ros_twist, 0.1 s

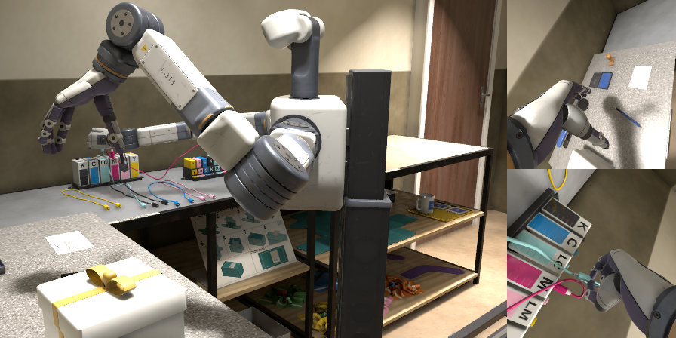R 819 -459 162, 34 -93 -12, 94 34 0, 0, tips 17 37 106, 19 53 108, 6 45 63, -10 43 56, -22 42 52. L 420 460 315, 0 0 -100, -100 0 0, 96, tips 15 12 123, 21 -106 124, 4 -106 125, -13 -107 122, -28 -104 102. Base. Camera 38 1239 458, 11 -97 -22, -99 -12 0

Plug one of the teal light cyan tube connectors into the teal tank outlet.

right_twist: {linear: {x: -0.006, y: 0.008, z: -0.037}, angular: {x: 0.00, y: -0.44, z: 0.00}}
right_gripper: {position: 0.000}
right_thumb: {thumb_x: 0.000, thumb_y: 0.010, thumb_z: 0.000}
right_index: {index_x: 0.000, index_y: 0.000, index_z: 0.000}
right_middle: {middle_x: 0.000, middle_y: 0.000, middle_z: 0.000}
right_ring: {ring_x: 0.000, ring_y: 0.000, ring_z: 0.000}
right_little: {little_x: -0.005, little_y: 0.000, little_z: -0.013}
left_twist: {linear: {x: 0.000, y: 0.000, z: 0.000}, angular: {x: 0.00, y: 0.00, z: 0.00}}
left_gripper: {position: 0.096}
left_thumb: {thumb_x: 0.000, thumb_y: 0.000, thumb_z: 0.000}
left_index: {index_x: 0.000, index_y: 0.000, index_z: 0.000}
left_middle: {middle_x: 0.000, middle_y: 0.000, middle_z: 0.000}
left_ring: {ring_x: 0.000, ring_y: 0.000, ring_z: 0.000}
left_little: {little_x: 0.000, little_y: 0.000, little_z: 0.000}
cmd_vel: {linear: {x: 0.000, y: 0.000}, angular: {z: 0.00}}
